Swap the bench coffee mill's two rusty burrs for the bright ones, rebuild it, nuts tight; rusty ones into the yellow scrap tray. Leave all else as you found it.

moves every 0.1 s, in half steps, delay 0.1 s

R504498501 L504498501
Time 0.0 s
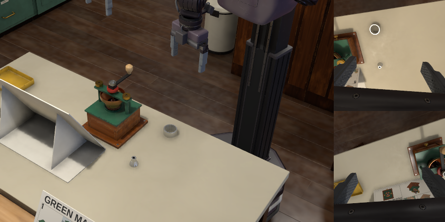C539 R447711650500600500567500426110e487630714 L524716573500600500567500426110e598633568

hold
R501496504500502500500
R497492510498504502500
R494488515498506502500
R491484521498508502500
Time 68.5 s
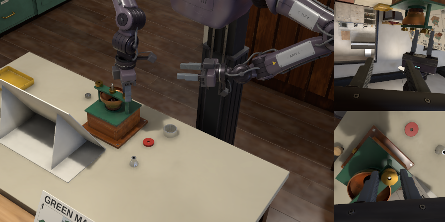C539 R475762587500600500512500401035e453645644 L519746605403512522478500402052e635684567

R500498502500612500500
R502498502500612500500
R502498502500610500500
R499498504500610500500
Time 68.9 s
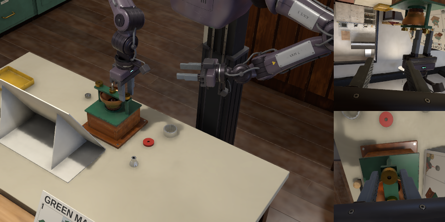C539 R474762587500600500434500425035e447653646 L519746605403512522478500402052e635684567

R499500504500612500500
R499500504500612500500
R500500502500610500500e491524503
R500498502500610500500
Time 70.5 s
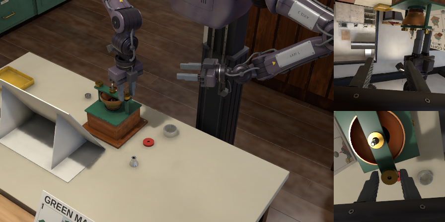C539 R474762587500600500582500557035e442664648 L519746605403512522478500402052e635684567

R499498504500610500500e503504496
R500498502500604500481e503502496
R500500502500564500500
R500500502498522500500
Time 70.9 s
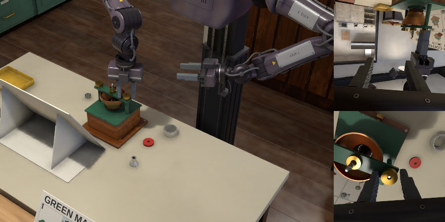C539 R474762587500600500598500478035e442665648 L519746605403512522478500402052e635684567

hold
R501498504500500500500
hold
R501498504500492500500
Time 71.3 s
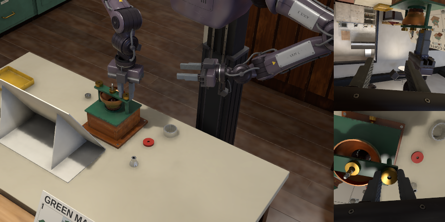C539 R474762587500600500595500469025e442665648 L519746605403512522478500402052e635684567

R501498504500450500500e509482493
R501498504500406500500
R501498504500388500500
R499498504500386500500e515466492
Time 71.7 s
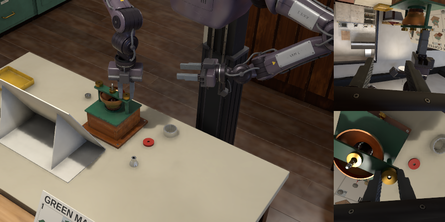C539 R474762587500600500600500505025e443662647 L519746605403512522478500402052e635684567

R499498504500384500500
R499498504500384500500
R499498504500384502500
R499498504500384502500e524466489
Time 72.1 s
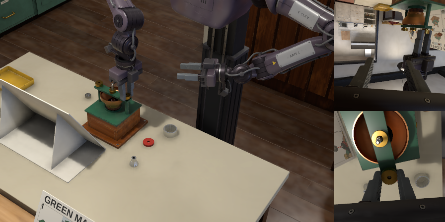C539 R474762587500600500560500580025e446655646 L519746605403512522478500402052e635684567

R499498504500384500500
R499498504500384502500
R499498504500384502500e513486494
R500498502500384500500e502500498
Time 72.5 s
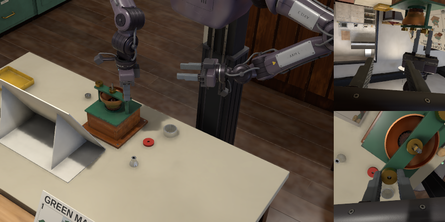C539 R474762587500600500476500597025e450648645 L519746605403512522478500402052e635684567

R500498502500384500500e498504500
R500498502500386500500e500502498
R500498502500384500500e502498498
R500498502500384500500e502500498
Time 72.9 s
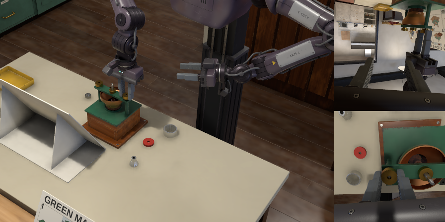C539 R474762587500600500410500544025e451648644 L519746605403512522478500402052e635684567

R500498502500384500500e500502498
R500498502500384500500e502498498
R500498502500384500500e502500498
R502498502500384500500e500502498
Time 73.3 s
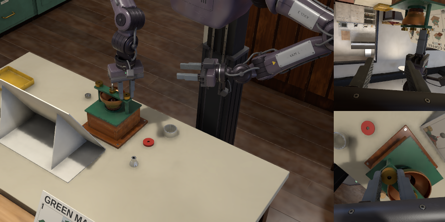C539 R474762587500600500409500459025e451648644 L519746605403512522478500402052e635684567

R502498502500384500500e502498498
R502498502500384500500e502500498
R502498502500382500500e498504500
R502498502500384500500
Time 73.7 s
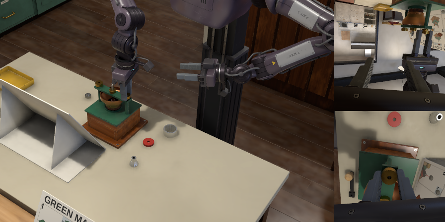C539 R474762587500600500474500403025e451647644 L519746605403512522478500402052e635684567

R502498502500384500500
R501498504500392500510
R501498504500432500500
R501498504500476500500
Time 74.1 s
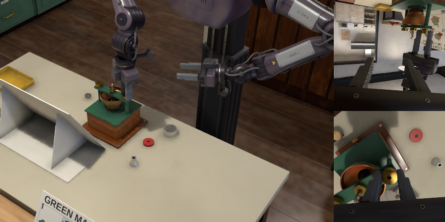C539 R474762587500600500556500417025e455643643 L519746605403512522478500402052e635684567

hold
hold
hold
hold
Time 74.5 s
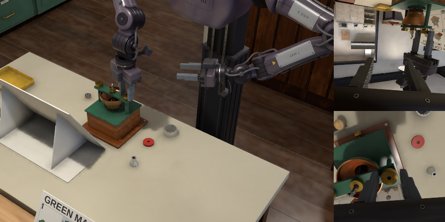C539 R474761587500600500565500424035e456642643 L519746605403512522478500402052e635684567

hold
R500498502500546500500
R500498502500594500500
R499500504500610500500
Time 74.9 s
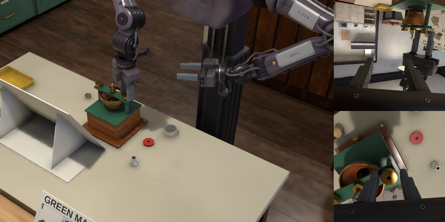C539 R475761587500600500545500410035e455644643 L519746605403512522478500402052e635684567

R497500504500612500500
R499498504500612500500
R502498502498610500500
R500498502498610500500
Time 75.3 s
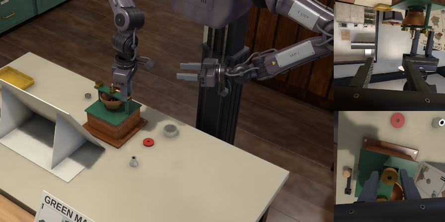C539 R474761587500600500462500407035e449651645 L519746605403512522478500402052e635684567

R499500504500612500500
R499500504500612500500
R500500502500610500500
R502498502500610500500
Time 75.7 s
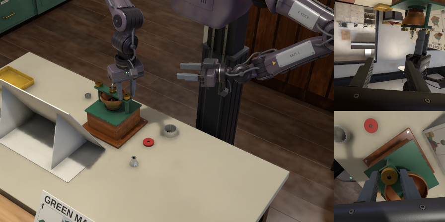C539 R474761587500600500406500467035e444658647 L519746605403512522478500402052e635684567

R501498504500610500500e494526501
R499498504500612500500
R500498502500612500500e500506498
R500500502500610500500e503502496
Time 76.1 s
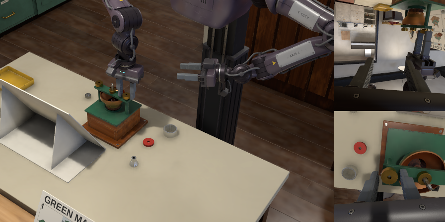C539 R474761587500600500413500549035e442664648 L519746605403512522478500402052e635684567

R502498502500610500500e505498495
R501500504500612500500e503506496
R500498502500610500500e500500500
R499500504500610500500e503504496
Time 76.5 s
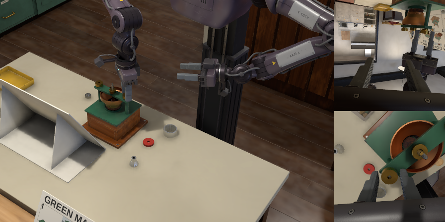C539 R474761587500600500478500598035e442664648 L519746605403512522478500402052e635684567

R500498502500612500500e505498495
R500498502500612500500e505498495
R500498502500610500500e500500500
R501500504500612500500e500500500
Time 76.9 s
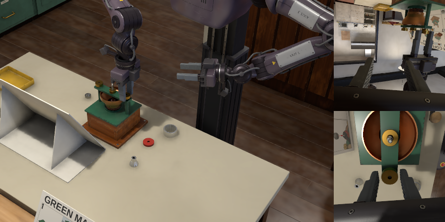C539 R474761587500600500559500581035e442664648 L519746605403512522478500402052e635684567

R499500504500612500500e503502496
R499498504500610500500e503502496
R499498504500604500481e503504496
R500498502500564500500
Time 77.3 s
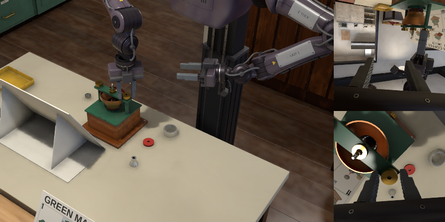C539 R474761587500600500599500511035e442664648 L519746605403512522478500402052e635684567

R500498502500522500500
hold
hold
hold
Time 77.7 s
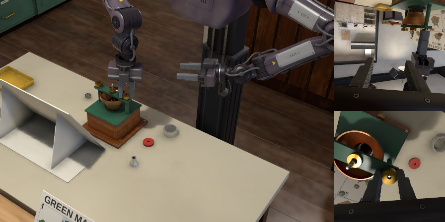C539 R474761587500600500600500492025e442665648 L519746605403512522478500402052e635684567

R501500504498492500500
R501500504498454500500e504484499
R501500504500410500500
R501500504500392500500
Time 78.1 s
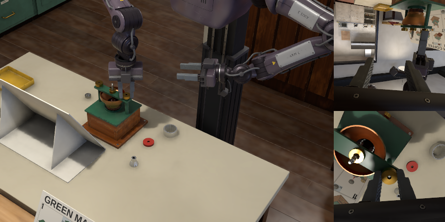C539 R474761587500600500599500516025e442663648 L519746605403512522478500402052e635684567

R499500504500390500500e513472492
R499500504500388500500
R499500504500388500500
R499500504500388500500e520468491
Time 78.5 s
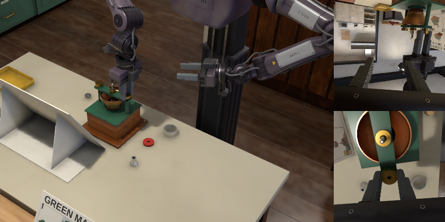C539 R474761587500600500554500584025e445657647 L519746605403512522478500402052e635684567

R499500504500388500500
R499500504500390500500
R499500504500390500500
R499500504500390500500e517482492
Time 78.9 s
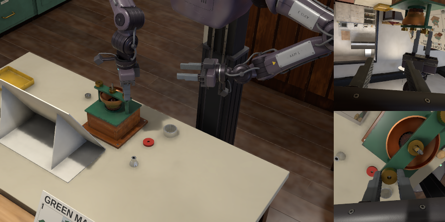C539 R474761587500600500472500596025e449650645 L519746605403512522478500402052e635684567

R500500502500388500500e509494495
R500500502500388500500e505500497
R500500502500390500500e500502498
R500500502498388500500e500502498
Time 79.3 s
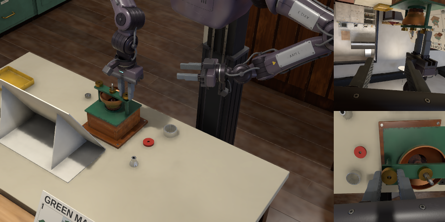C539 R474761587500600500410500543025e451648645 L519746605403512522478500402052e635684567

R500500502498388500500e500502498
R500500502500388500500e500502498
R500500502500390500500e500502498
R500500502500390500500e502500498
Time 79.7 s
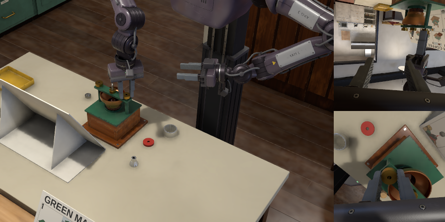C539 R474761587500600500408500461025e451647644 L519746605403512522478500402052e635684567

R502500502500388500500e502500498
R502500502500388500500e498504500
R502500502500390500500e500502498
R502500502500390500500e502500498
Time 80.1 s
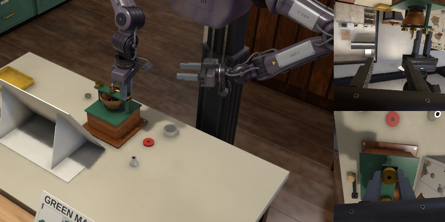C539 R474761587500600500468500405025e451647644 L519746605403512522478500402052e635684567

R502500502500388500500
R501500504500388500500
R501500504500396500510
R501500504500436500500
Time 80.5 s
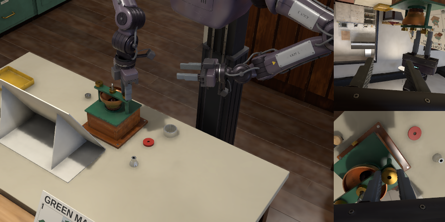C539 R474761587500600500549500413025e454644644 L519746605403512522478500402052e635684567

R501500504500478500500
hold
hold
R500498502
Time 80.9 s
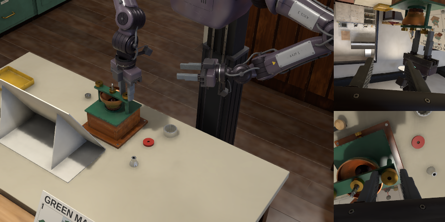C539 R474761587500600500565500424035e456642643 L519746605403512522478500402052e635684567

hold
hold
R498498502500546500500
R500498502500594500500
R499500504500610500500
